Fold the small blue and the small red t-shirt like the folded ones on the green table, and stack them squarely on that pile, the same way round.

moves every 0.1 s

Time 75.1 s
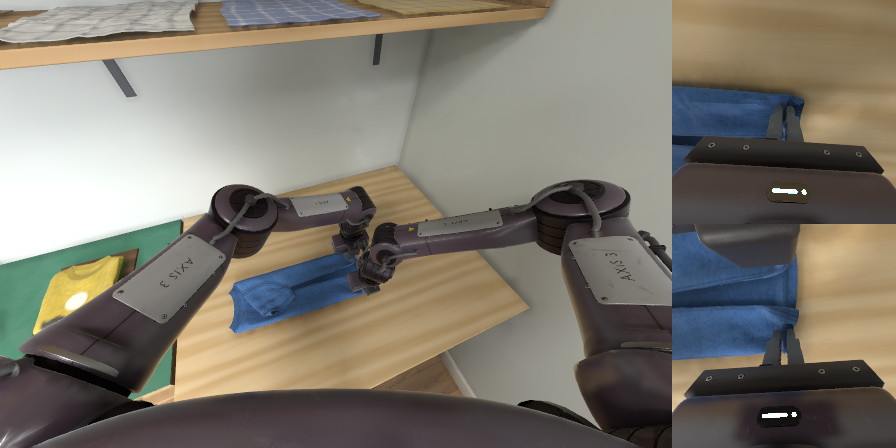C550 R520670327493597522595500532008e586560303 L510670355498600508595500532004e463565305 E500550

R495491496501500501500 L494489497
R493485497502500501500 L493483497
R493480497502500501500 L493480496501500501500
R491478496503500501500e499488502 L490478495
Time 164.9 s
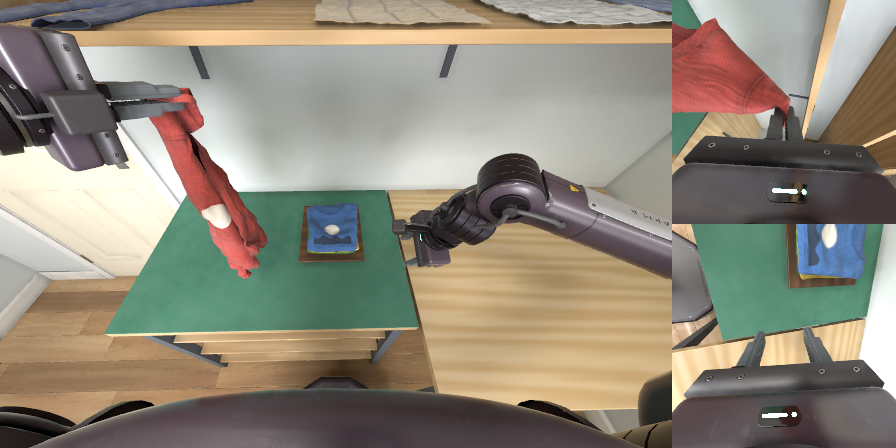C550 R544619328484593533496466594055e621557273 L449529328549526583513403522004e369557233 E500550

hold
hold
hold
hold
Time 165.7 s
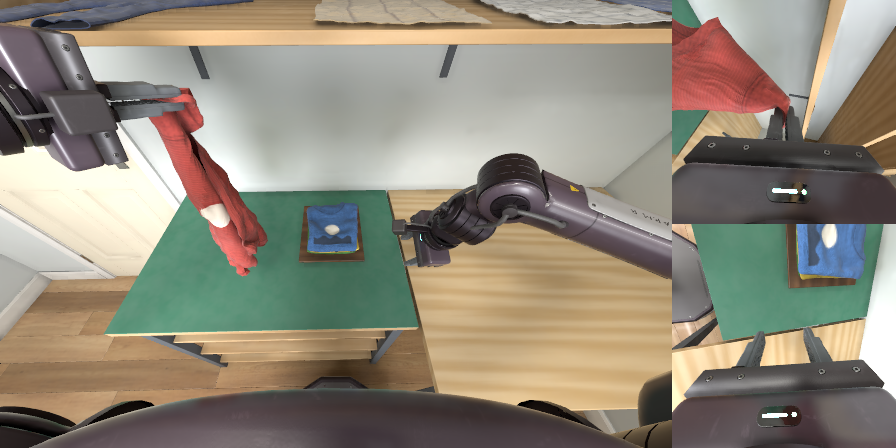C550 R544619328484593533496466594055e621557273 L449529328549526583513403522004e369557233 E500550

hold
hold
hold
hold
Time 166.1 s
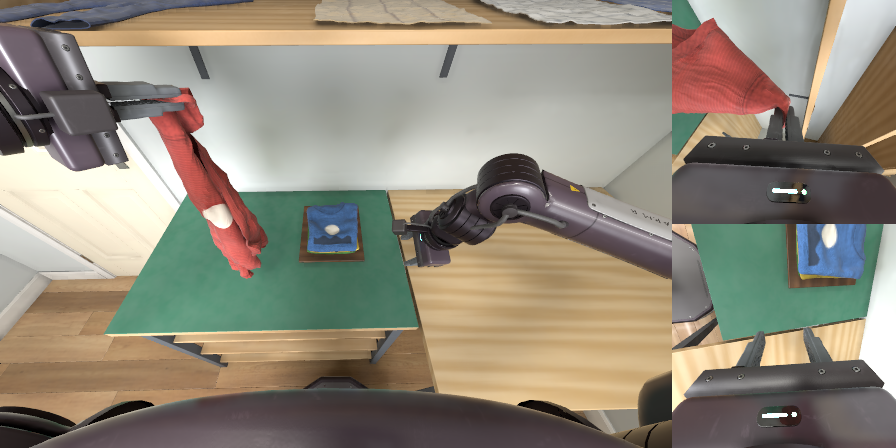C550 R544619328484593533496466594055e621557273 L449529328549526583513403522004e369557233 E500550

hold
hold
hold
B497499500
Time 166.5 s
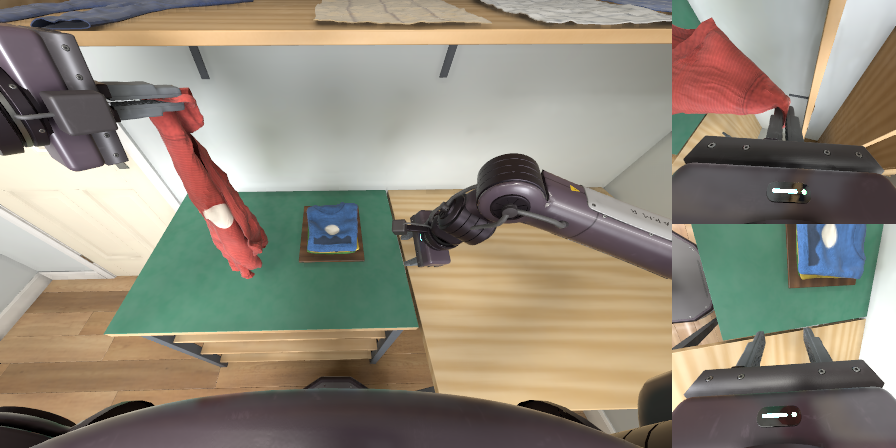C550 R544619328484593533496466594055e621557273 L449529328549526583513403522004e369557233 E500550

B487494498
B472487495
B460482493
B454479493
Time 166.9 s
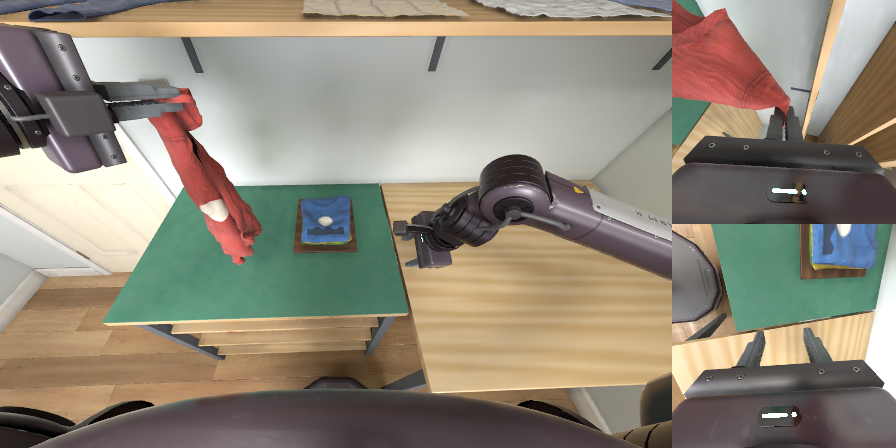C550 R545619326485593533496466594055e621557274 L449529326549526583513403522004e369557234 E500550

B455480493
B463484494
B478490496
B493495499
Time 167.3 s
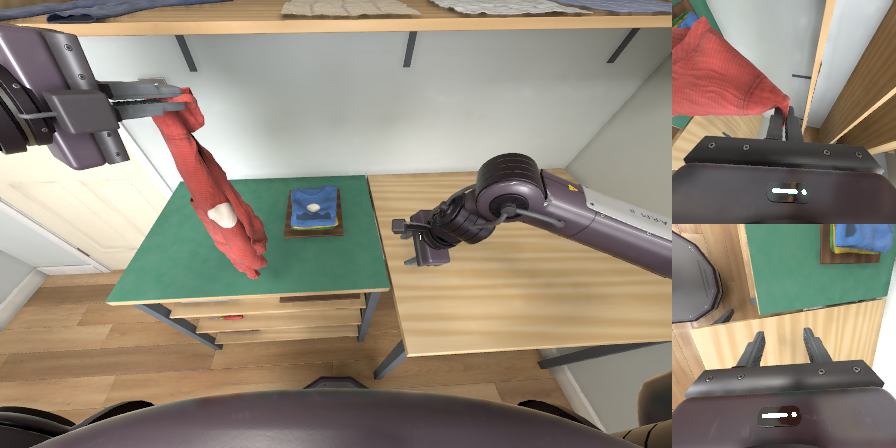C550 R544618329484593534496465594055e619557277 L449528328549525583513403522004e368557236 E500550

B498491500
B495479500
B488465500
B483454501
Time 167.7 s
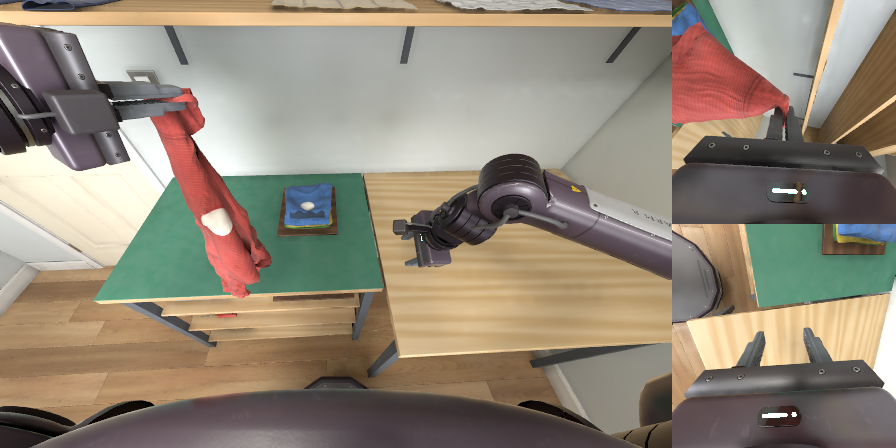C550 R546619327485593533496466594055e622557272 L450530327550526583512403523004e370556232 E500550

B480447500
B479445500
B480446500
B483451501
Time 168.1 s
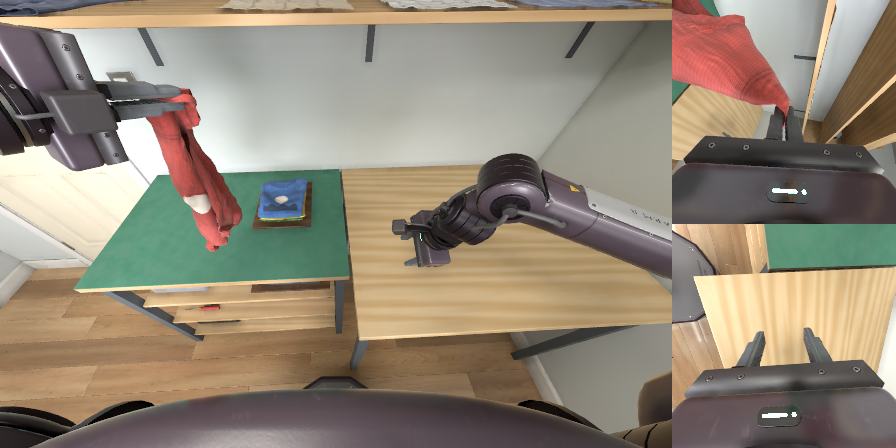C550 R544619328484593533496466594055e617557275 L449529328549526583513403522004e366557235 E500550

B486459501
B489470500
B494483500
B498493500
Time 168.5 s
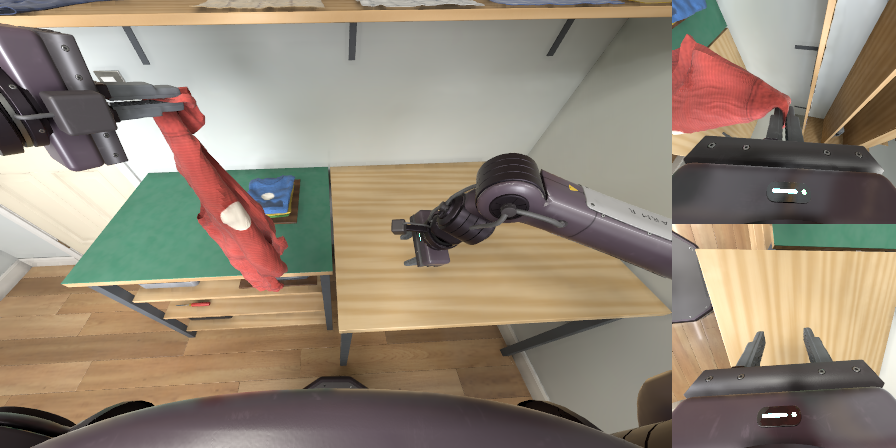C550 R543619328484593533496466594055e618557275 L448528328549526583513403522004e367557234 E500550

B501492500
B503481501
R503500499500500500500 B505468502
B506457501
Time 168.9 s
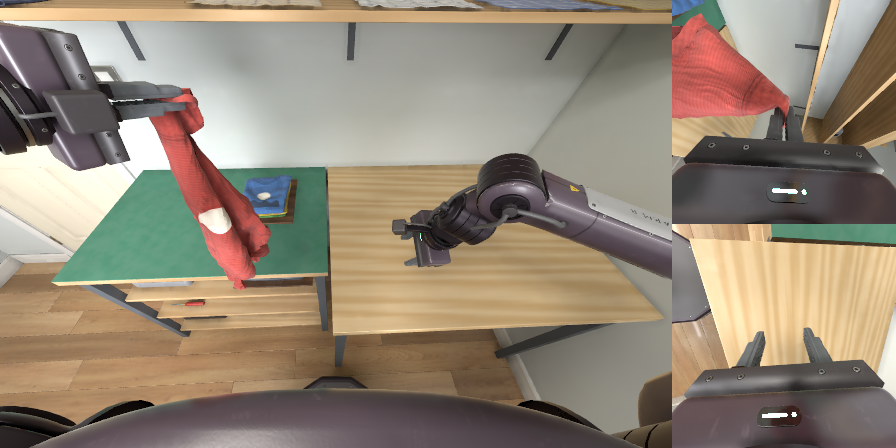C550 R546618328485593533495466594055e625557273 L450529328550525583512403522004e373557233 E500550

B507448501
B508443502
B508441503
L495500500 B508443502
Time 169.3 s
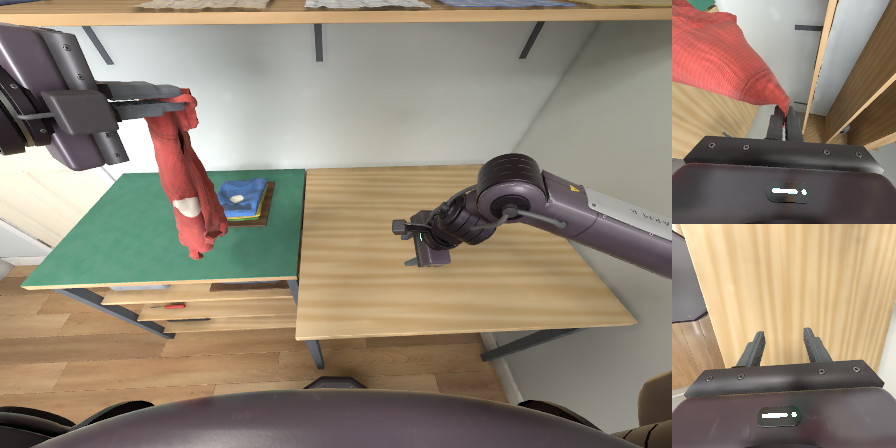C550 R544619328484593533496466594055e617557273 L449529328549526583513403522004e365557233 E500550

B508446502
B507450502
B506457502
B504467501
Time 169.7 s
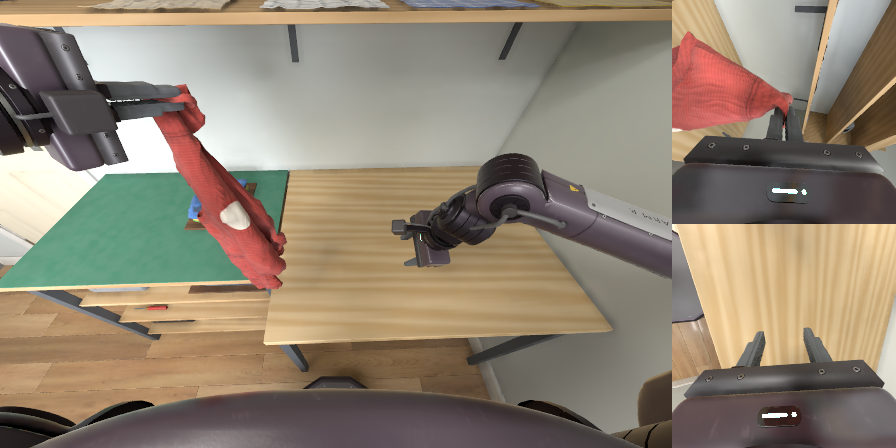C550 R544619328484593533496466594055e618557273 L449529328549526583513403522004e366557233 E500550

R498499499 B503478501
B501489500
B503493500
B508486501
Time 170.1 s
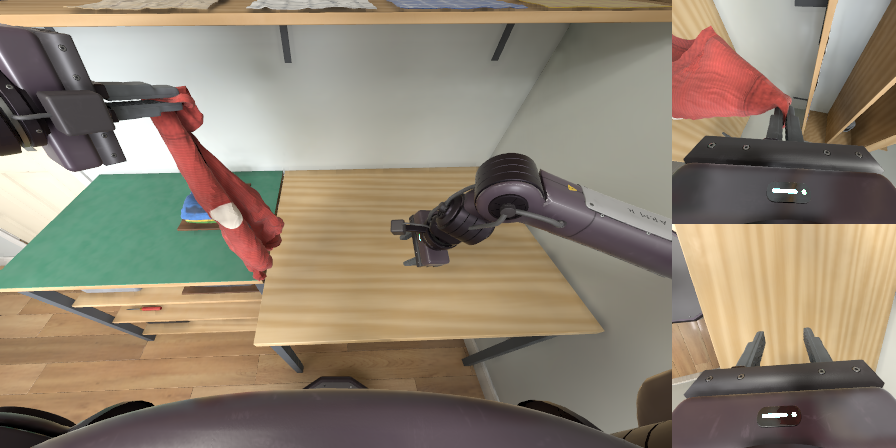C550 R544618328485593533495466594055e621557274 L448529328549525583512403522004e370558233 E500550

B515472502
B521459502
B525451502
B526449503
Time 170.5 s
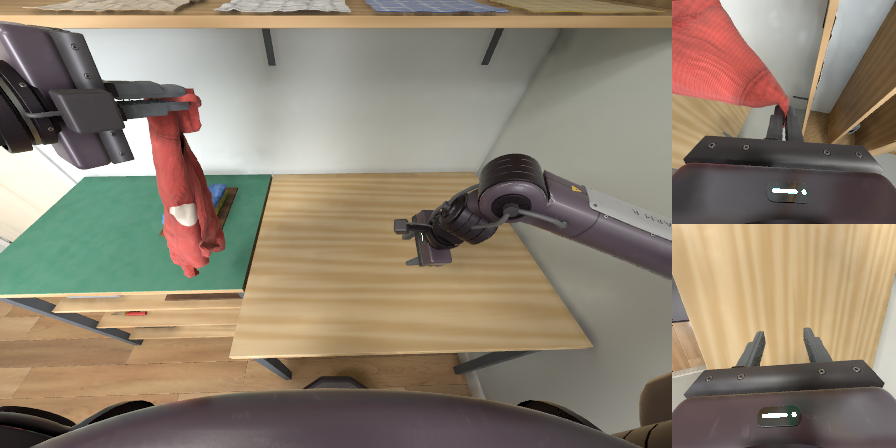C550 R546619328484593533496466594055e618557271 L450529328549526583513404523004e366555232 E500550

B524451503
B521458503
B516469502
B510482501
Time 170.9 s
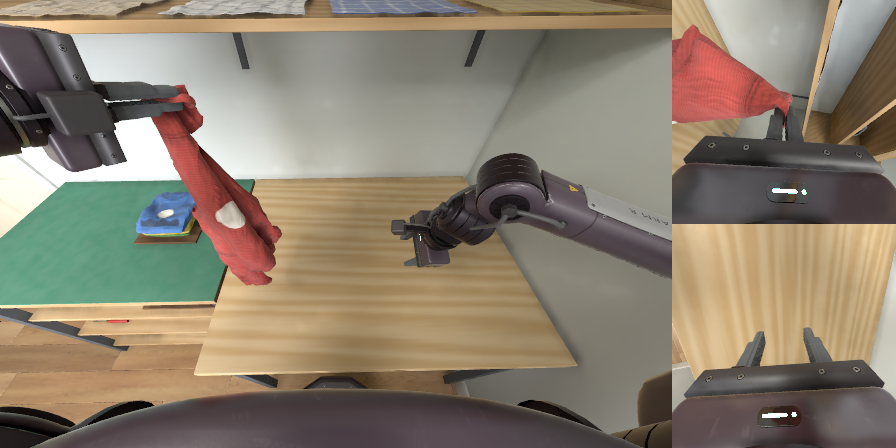C550 R544619327484593533496466594055e618557272 L448529327549526583513403522004e367557232 E500550

hold
hold
hold
hold
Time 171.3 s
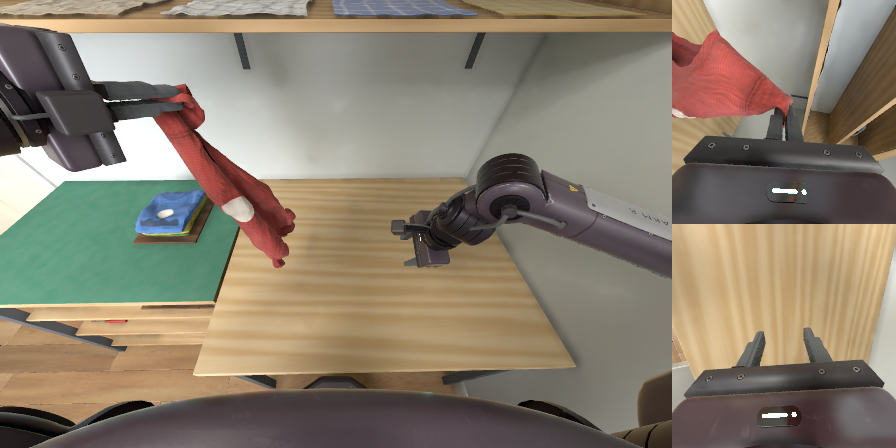C550 R545618328485593533495466594055e622557274 L449529327549525583513403522004e371557234 E500550

hold
hold
hold
hold
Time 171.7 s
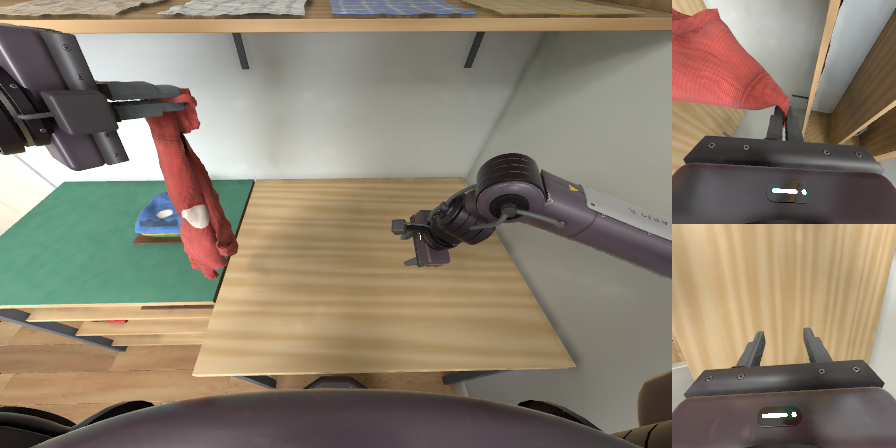C550 R544619328484593533496466594055e620557273 L449529328549526583513403522004e369557233 E500550

hold
hold
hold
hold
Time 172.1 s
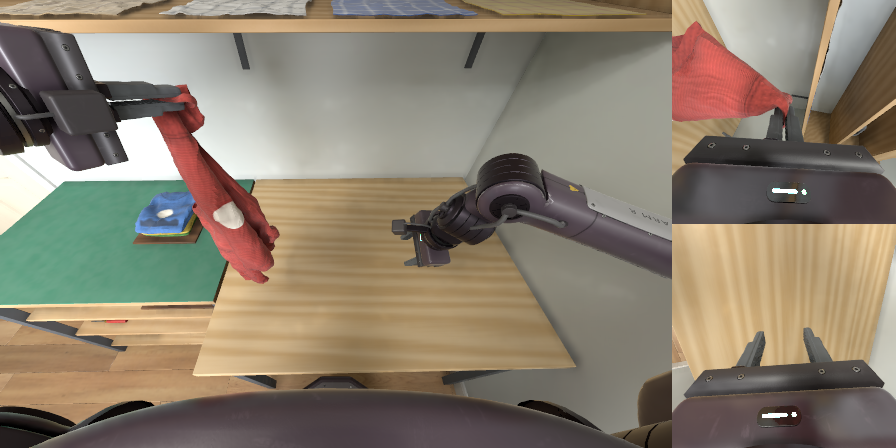C550 R544619328485593533496466594055e621557274 L449529328549526583513403522004e370557233 E500550

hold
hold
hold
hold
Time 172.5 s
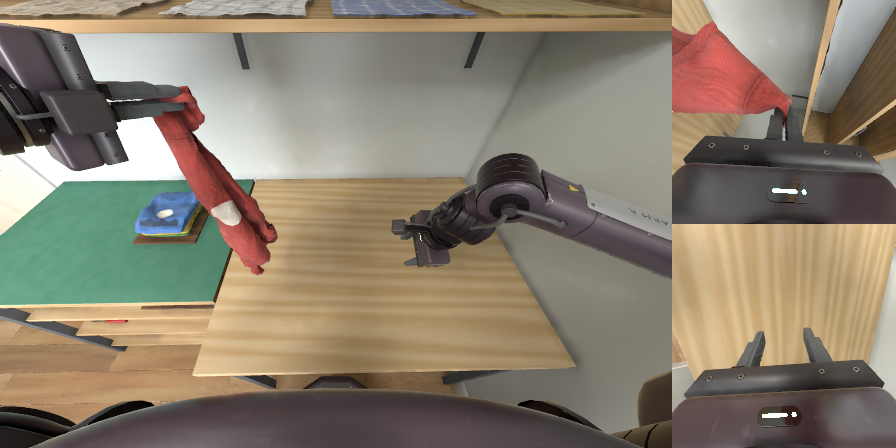C550 R544619328484593533496466594055e621557274 L449529328549526583513403522004e369557233 E500550

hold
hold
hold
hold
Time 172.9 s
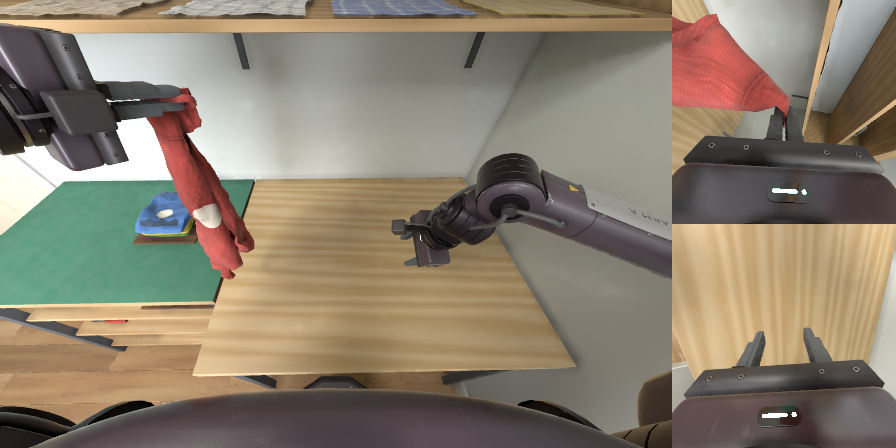C550 R544619328485593533496466594055e621557274 L449529328549526583513403522004e369557233 E500550

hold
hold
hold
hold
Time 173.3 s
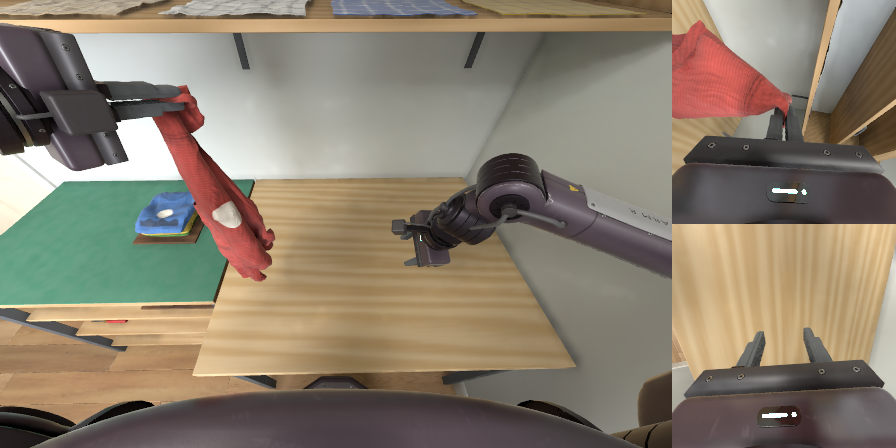C550 R544619328485593533496466594055e621557274 L449529328549526583513403522004e369557233 E500550

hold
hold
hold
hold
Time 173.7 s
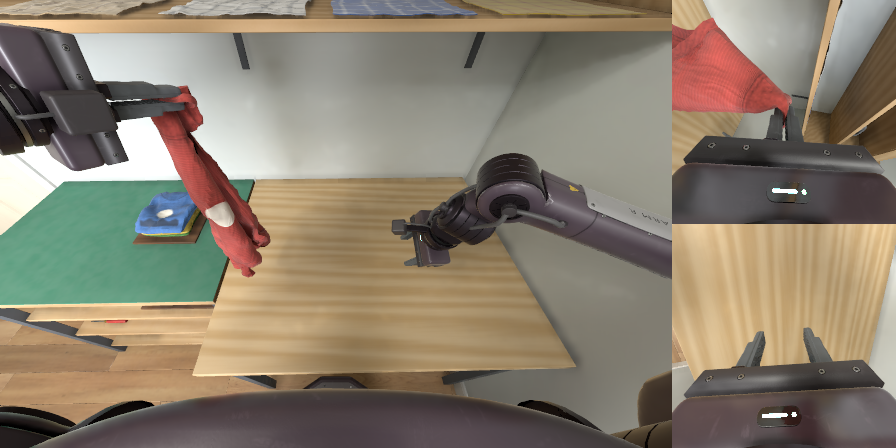C550 R544619328485593533496466594055e621557274 L449529328549526583513403522004e369557233 E500550

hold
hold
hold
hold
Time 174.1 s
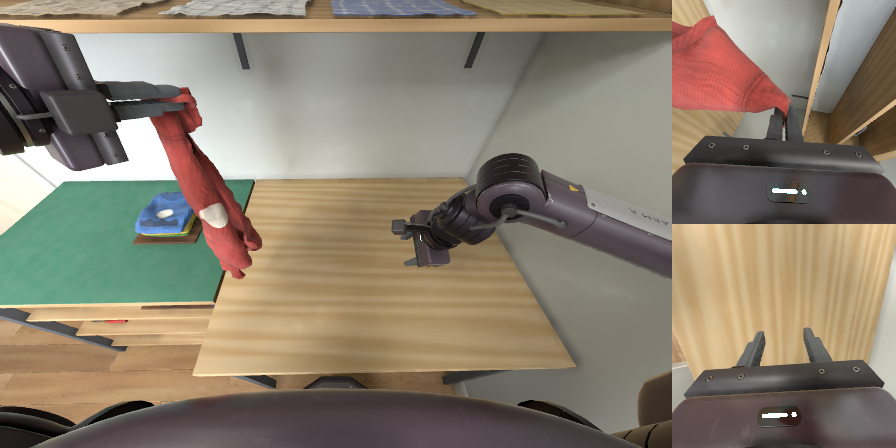C550 R544619328485593533496466594055e621557274 L449529328549526583513403522004e369557233 E500550

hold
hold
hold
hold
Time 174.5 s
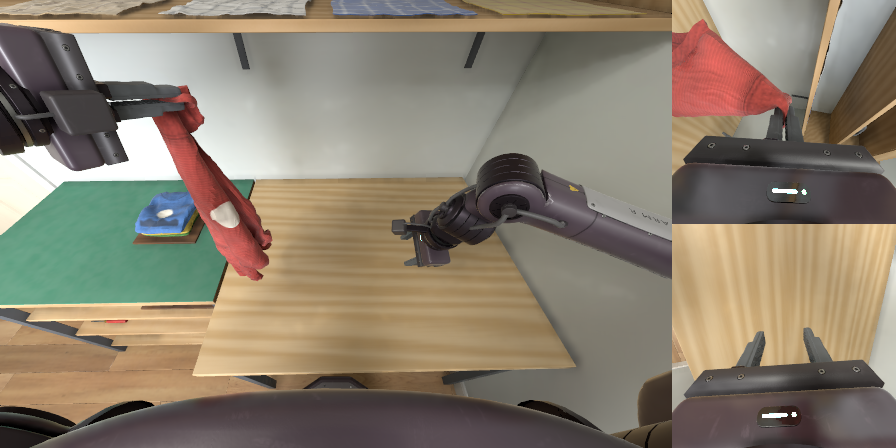C550 R544619328485593533496466594055e621557274 L449529328549526583513403522004e369557233 E500550

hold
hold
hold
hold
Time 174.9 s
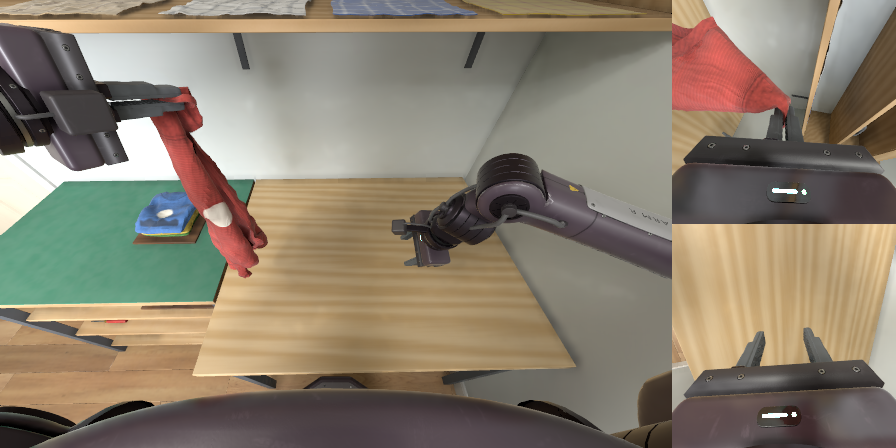C550 R544619328485593533496466594055e621557274 L449529328549526583513403522004e369557233 E500550

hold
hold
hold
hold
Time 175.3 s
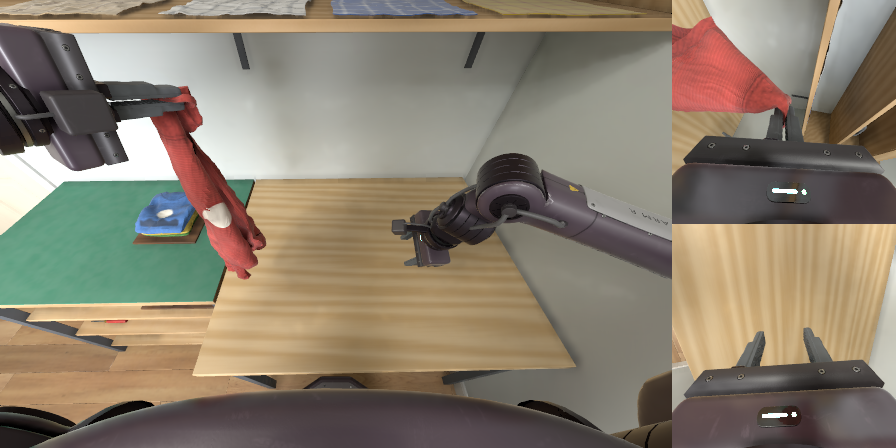C550 R544619328485593533496466594055e621557274 L449529328549526583513403522004e369557233 E500550

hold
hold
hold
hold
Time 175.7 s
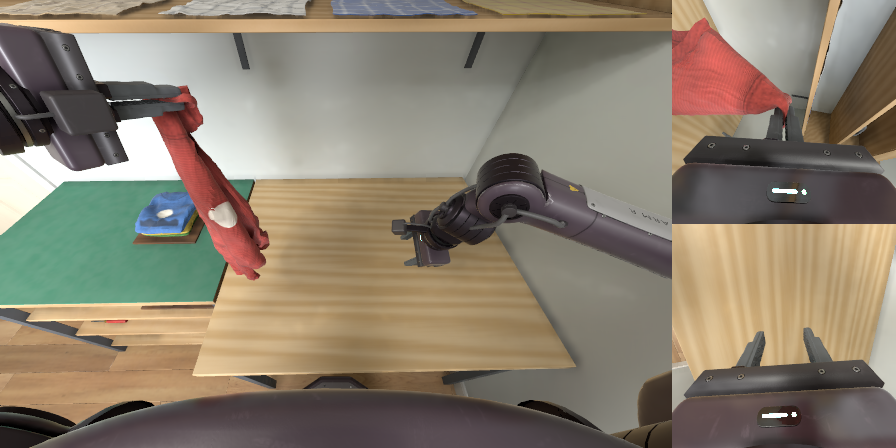C550 R544619328485593533496466594055e621557274 L449529328549526583513403522004e369557233 E500550

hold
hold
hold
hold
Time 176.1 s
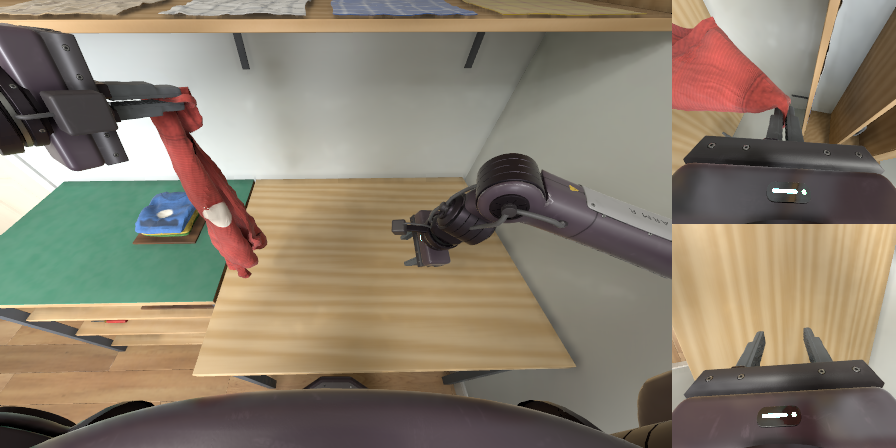C550 R544619328485593533496466594055e621557274 L449529328549526583513403522004e369557233 E500550

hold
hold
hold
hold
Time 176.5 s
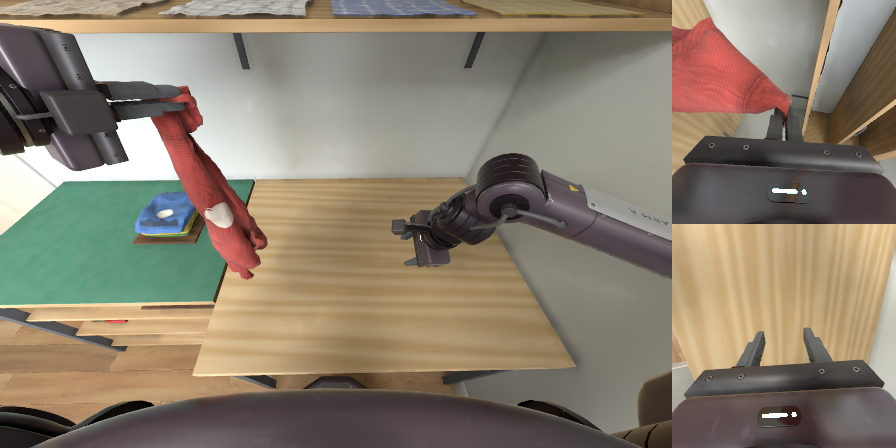C550 R544619328485593533496466594055e621557274 L449529328549526583513403522004e369557233 E500550

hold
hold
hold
R499498500498500502500 L503499499
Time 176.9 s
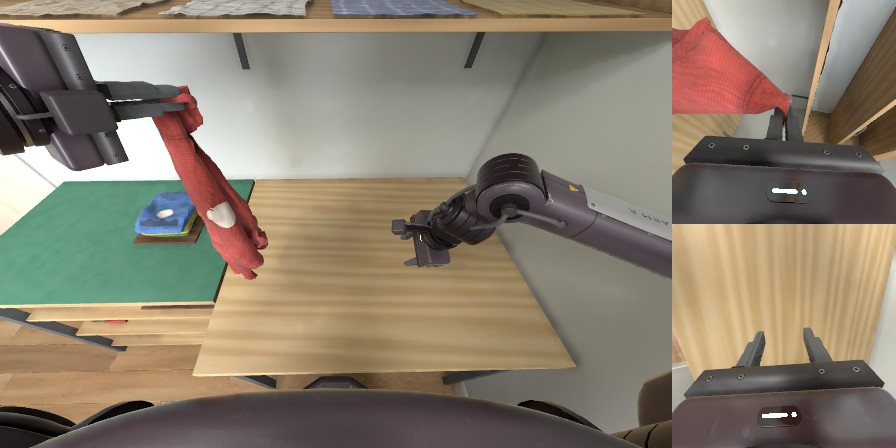C550 R544619328484593533496466594055e621557274 L449529328549526583513403522004e370557233 E500550

R497497502497500505500 L506499499
R496496503496499507500e503496496 L508498499
R495495502495499509503 L510498499
R494493503495499510500 L512497499
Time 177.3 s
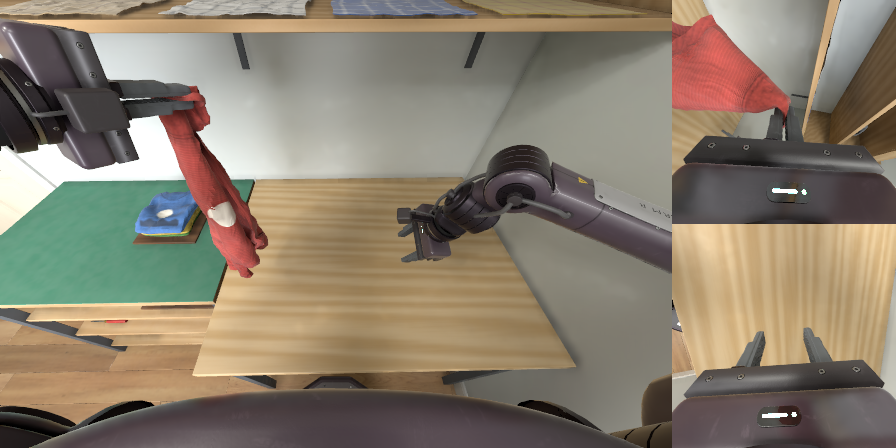C550 R542617329473593526498473596055e622556272 L453529328549526583513403522004e369554234 E500550

R493493503494499511500 L512497499
R492493502493499512500 L513497500
R491492502492499512500 L514498500
R491492501492499513500 L515497500
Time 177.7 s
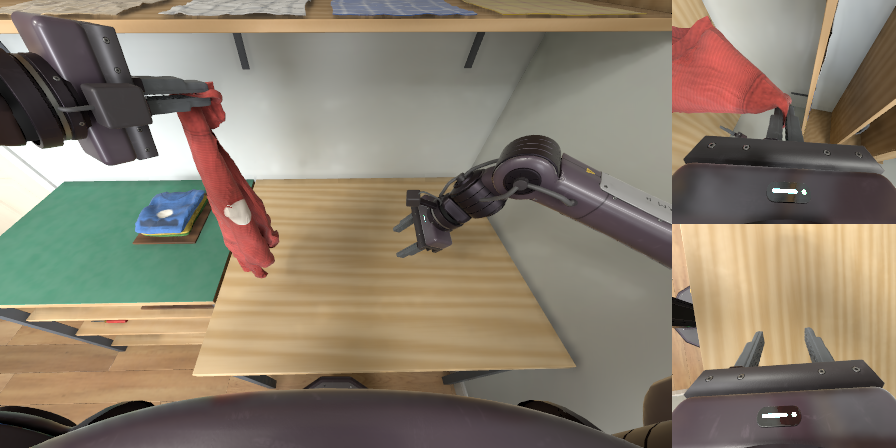C550 R538614331456589515501484599058e623557271 L458528329549526583513403522004e369547237 E500550

R490492500492499514500 L515497500
R489491498493499515500 L515497499e502485511
R488490497494499515503 L516497499
R488490497496498516500 L516498500500501500500
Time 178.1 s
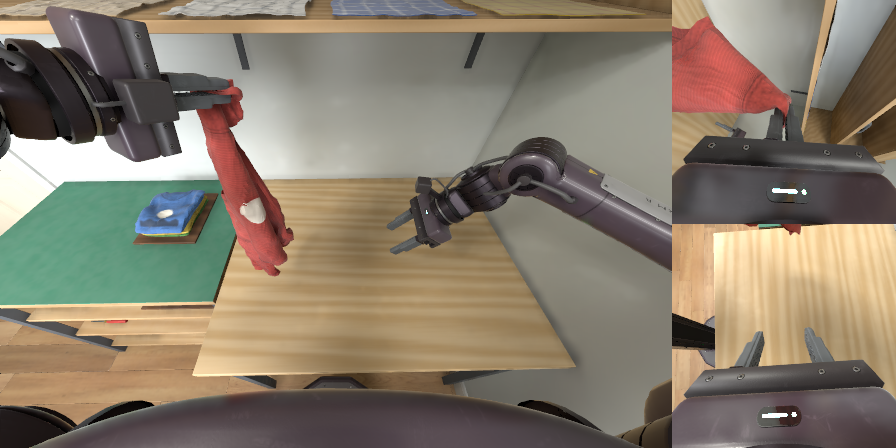C550 R533610330437578505501494600058e623558269 L465527329549526583513403522004e370540241 E500550

R488491496498498516500 L515496500
R489491495499499516500 L514497499
R489490495498499515500 L514497499
R488491494498499514500 L513497499
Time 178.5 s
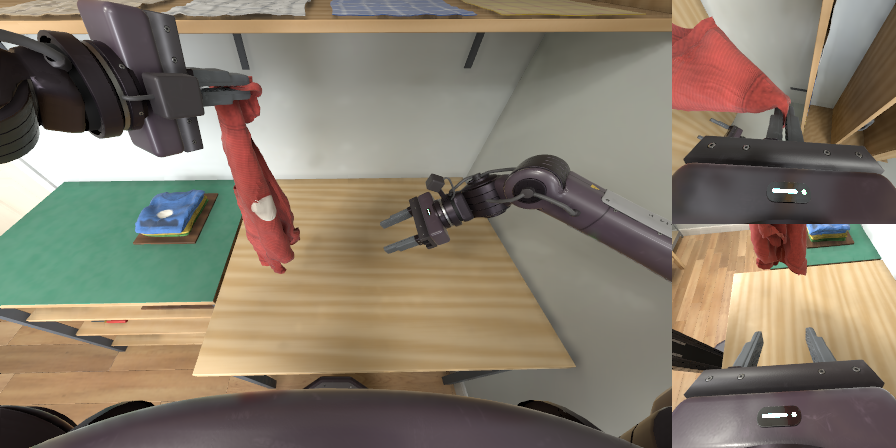C550 R528606329421561502500497600061e625561264 L471526330550526583513403522004e372534245 E500550

R489492495499499513500 L512497500
R490493494499499512500 L510498500
R491493494499500510500 L509498500
R493494494499500508500 L507498499
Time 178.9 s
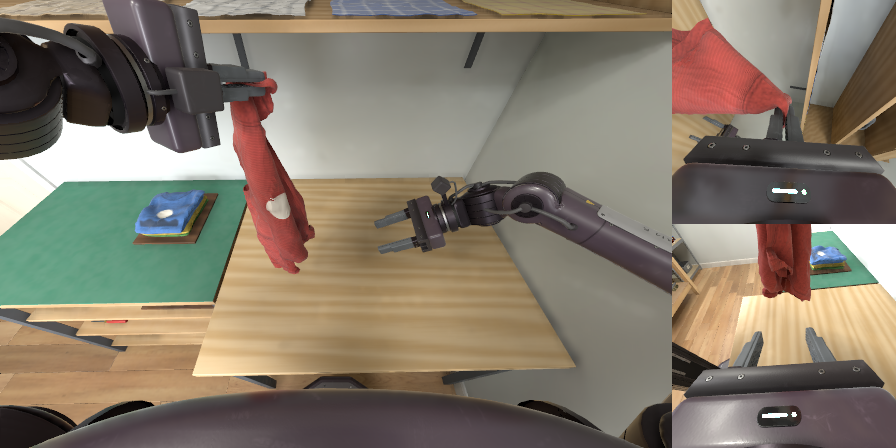C550 R524603327412547500500499600061e626562261 L476525330550526583513403522004e374529249 E500550

R494495495499500507500 L505498498
L503499498
hold
hold
